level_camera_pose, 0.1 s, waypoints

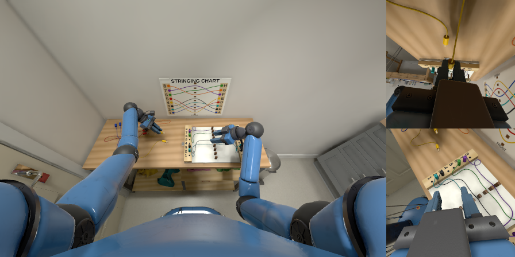R 120 608 400, -66 69 29, 40 0 91, 44. L -229 700 510, 60 79 -14, 24 -1 97, 14. Base. Camera 1597, 0 80 61, 100 0 0
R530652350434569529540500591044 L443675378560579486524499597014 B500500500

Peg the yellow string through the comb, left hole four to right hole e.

R524652351435570530542500591092 L444667383541591491541490591000 B501500500
